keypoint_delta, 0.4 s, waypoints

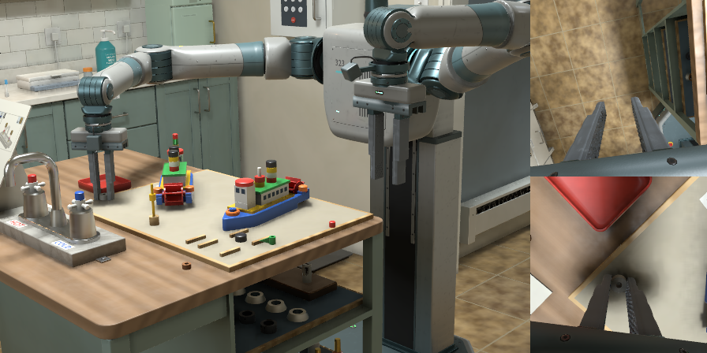R -416 582 1940, 0 100 0, 99 0 -16, 23. L 208 401 1411, 0 100 0, -65 0 76, 40. Base. Camera 611, -1 27 96, 100 3 0

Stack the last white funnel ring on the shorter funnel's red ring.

R637427444522500496477500503 L500500500 B500500500
